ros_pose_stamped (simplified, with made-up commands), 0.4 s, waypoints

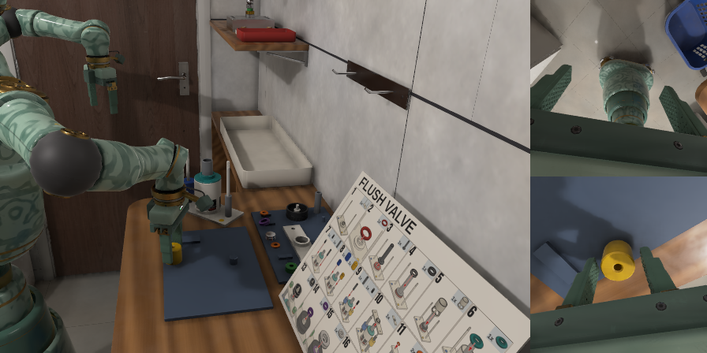R 265 -435 37, 0 0 -100, -83 -56 0, 52. L 456 161 201, 0 0 -100, 0 -100 0, 110. Base. Camera -232 -1150 594, 68 61 -40, 68 -73 3
right_pose: {position: {x: 0.2649, y: -0.4348, z: 0.0372}, orientation: {x: 0.882, y: -0.471, z: 0.002, w: 0.000}}
right_gripper: {position: 0.0520}
left_pose: {position: {x: 0.4560, y: 0.1615, z: 0.2008}, orientation: {x: -1.000, y: 0.000, z: 0.000, w: 0.000}}
left_gripper: {position: 0.1100}
base: {forward: 0.0000, left: 0.0000, turn_left: 0.000}

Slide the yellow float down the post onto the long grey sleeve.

right_pose: {position: {x: 0.2655, y: -0.4341, z: 0.0392}, orientation: {x: 0.882, y: -0.471, z: 0.002, w: 0.000}}
right_gripper: {position: 0.0330}
left_pose: {position: {x: 0.4558, y: 0.1616, z: 0.2009}, orientation: {x: -1.000, y: 0.000, z: 0.000, w: 0.000}}
base: {forward: -0.0001, left: -0.0001, turn_left: 0.000}
